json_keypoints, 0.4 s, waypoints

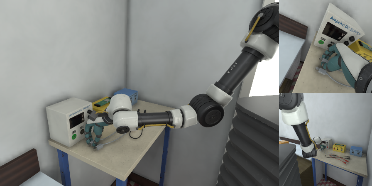R 574 -361 16, 18 5 -98, 60 -80 6, 14, tips 16 32 124, 23 61 125, 6 62 125, -10 40 66, -21 39 59. Camera 545 250 442, -24 -91 -33, -97 24 4
{"arm": {"points": [553.1, -367.6, 133.6, 564.0, -347.7, 14.6, 584.4, -375.1, 16.8], "thumb": [15.5, 32.3, 124.1], "index": [23.3, 61.2, 125.4], "middle": [5.9, 61.8, 124.9], "ring": [-9.8, 40.1, 66.1], "little": [-21.5, 39.2, 59.4]}}

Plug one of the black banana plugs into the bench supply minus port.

{"arm": {"points": [546.4, -371.8, 134.8, 561.6, -357.6, 16.2, 573.6, -373.6, 17.5], "thumb": [15.3, 32.4, 124.3], "index": [23.4, 58.7, 125.5], "middle": [5.9, 56.8, 124.9], "ring": [-9.9, 40.2, 65.8], "little": [-21.2, 39.2, 59.4]}}
